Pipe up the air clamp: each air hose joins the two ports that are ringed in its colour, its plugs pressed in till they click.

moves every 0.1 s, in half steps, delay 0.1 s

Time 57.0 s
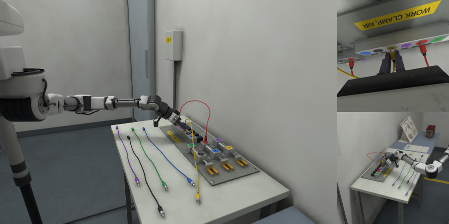C519 R528599490569566528461502592012e397565479

R502526499
R499506498e505484504
R500500500
R502496499
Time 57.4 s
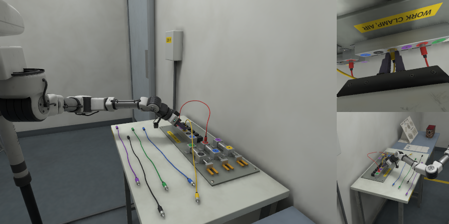C519 R528600490569566528461502592012e397565479

hold
hold
hold
R499496498
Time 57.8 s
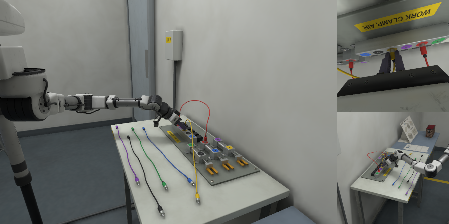C519 R528600490568568528461502592012e398563479

hold
hold
hold
hold
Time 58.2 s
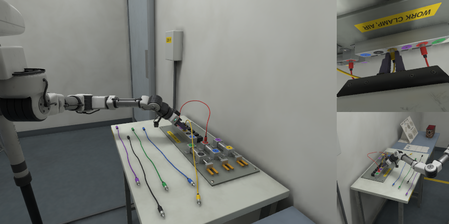C519 R528600490568568527461502592012e398563479

hold
hold
hold
hold
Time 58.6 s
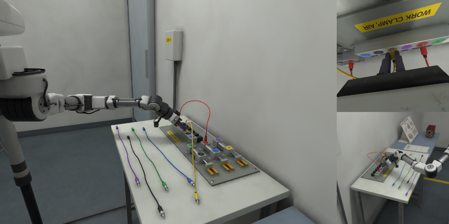C519 R528600490568568527461502592012e398563479

hold
hold
hold
R499496498500500500516
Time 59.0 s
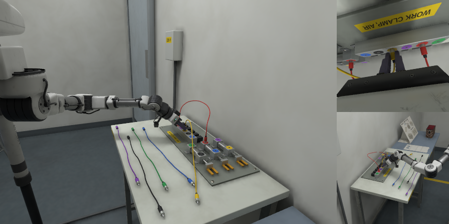C519 R528600490568568527461502592012e398563479

hold
hold
hold
hold
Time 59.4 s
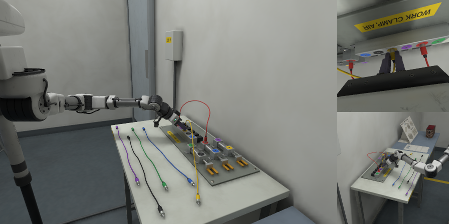C519 R528600490567569528461501592012e398563479

hold
hold
R492494498
R481480493
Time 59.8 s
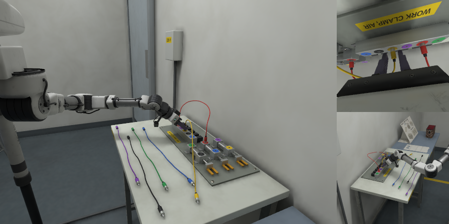C519 R528599489568568527461502592028e398563479

R465458487497500499500
R455442482493500500500
R453432468483498499500e459470507
R458434453471496500500e470472505
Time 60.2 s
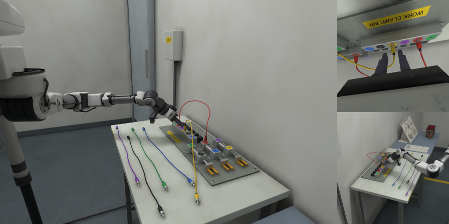C519 R522592487568569526461504592028e392560480

R469450434457492504500e488484503
R480468418449490507500e503498501
R490484399444488510500e519506500
R494492387442486514500
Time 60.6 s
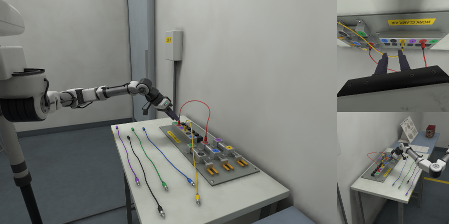C519 R515581474566574510456527586028e389557481

R495494382443484518500
R496496379446482520500e546512497
R501502380449480524500e554506496
R509508382451480527500e562508493
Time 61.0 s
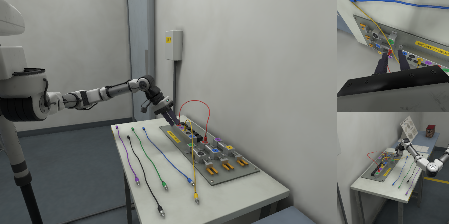C519 R514580451558581486443552564028e396560480

R522514383452480529500e577514486
R531520382452478533500e585518481
R535524382453478535500e588522474
R535526385457478537500e588520470
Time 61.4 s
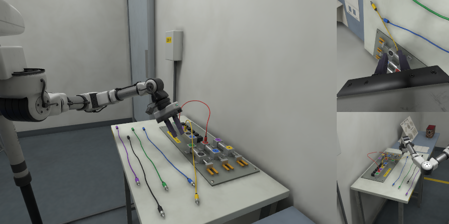C519 R518583426545582465424555534028e411562478

R534526387459480540500e589516464
R534524390461482542500e585518459
R532526398464482544500e582520454
R527530406468484547500e576520451
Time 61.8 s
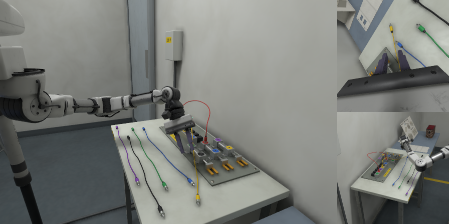C519 R525588403528580446408538508028e429565471

R522540427473486543500e559522455
R514548448479490537500
R505548471486494526500
R501542487494496516500
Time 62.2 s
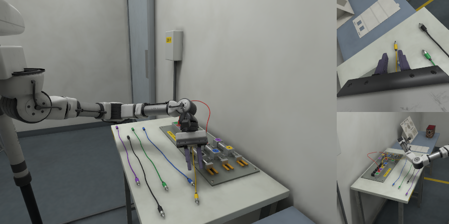C519 R530596387510573433401508493028e442570461

R501530497497498507500
R500516500
hold
R498502501
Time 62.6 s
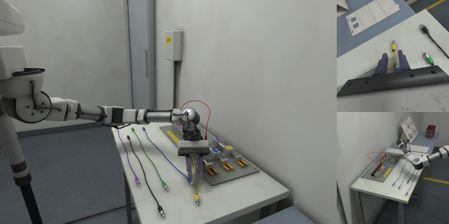C519 R530602385506571430400500492028e443574459

hold
hold
hold
hold
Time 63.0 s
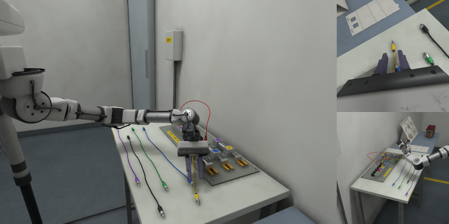C519 R530602386506571430400500492028e443574459

hold
hold
hold
hold
